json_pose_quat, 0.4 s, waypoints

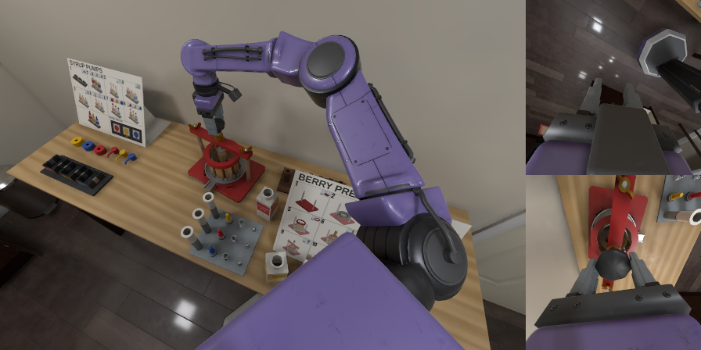R 639 -217 260, 0 0 -100, -69 73 0, 56. L 420 399 324, 0 0 -100, -64 -77 0, 42. Base. Head -34 54. Camera 110 -41 725, 48 -33 -81, -56 -83 0
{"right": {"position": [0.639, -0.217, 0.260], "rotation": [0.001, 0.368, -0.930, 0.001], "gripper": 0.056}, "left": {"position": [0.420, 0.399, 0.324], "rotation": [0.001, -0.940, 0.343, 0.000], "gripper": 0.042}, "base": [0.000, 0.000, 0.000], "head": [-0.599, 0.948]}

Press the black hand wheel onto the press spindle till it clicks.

{"right": {"position": [0.639, -0.216, 0.248], "gripper": 0.046}, "left": {"position": [0.419, 0.400, 0.325]}, "base": [0.000, 0.000, 0.001]}
